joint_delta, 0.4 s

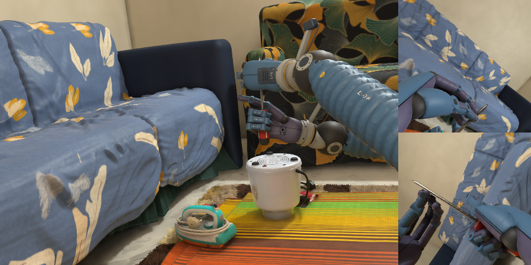R joints 27 7 -26 105 -20 8 132, 695 64 484, 30 86 41, 94 -34 2, 0, tips 60 116 87, 22 39 65, 5 38 60, -11 37 63. L joints 46 38 -41 125 2 -27 124, 680 6 572, 26 -96 -8, -96 -26 -5, 0, tips 13 -40 144, 23 -46 142, 6 -49 142, -10 -43 137. Torso joints 24. Camera 435 1004 638, 38 -90 -19, -92 -36 -12

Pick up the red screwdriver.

R503498499497499498497500t501500500i500501496m500502496r500501496 L500499500499499501500500t503482497i498511495m500507497r500500500
